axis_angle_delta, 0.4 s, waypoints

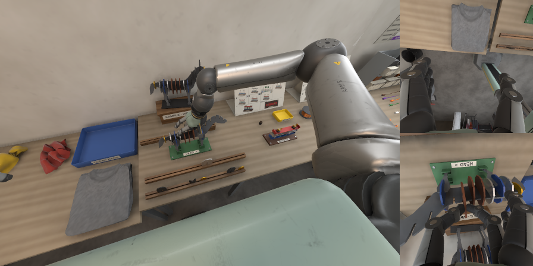R 544 -104 221, 29 13 -95, -2 99 12, 0, tips 0 -10 144, 23 78 145, 0 5 146, -23 78 145. L 340 446 460, 0 0 -100, 0 -100 0, 126, tips 0 76 145, 23 -74 147, 0 -74 147, -23 -74 147. Base. Head -16 53. Camera 126 -19 753, 57 -17 -80, -28 -96 0

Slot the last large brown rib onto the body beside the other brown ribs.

right position: -0.1 0.0 -1.0; rotation: 0.35 -0.88 0.33 0.1; thumb: 0.0 1.4 -0.7; index: 0.0 0.0 0.0; middle: 0.0 -2.1 -1.2; ring: 0.0 0.0 0.0
left position: 0.0 0.0 0.0; rotation: 0.22 0.97 -0.03 0.1
base: 0.0 0.0 0.0
head: 0.2 0.0
